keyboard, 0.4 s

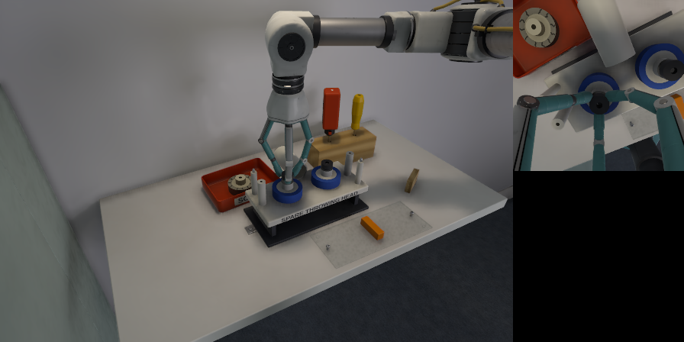R 48 458 626, 0 100 1, 86 1 -51, 21, tips 0 -16 199, 15 9 199, -15 10 199. Base. Camera 586, -3 58 81, 100 4 0

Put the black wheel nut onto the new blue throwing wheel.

> x15 middle 1 1 0
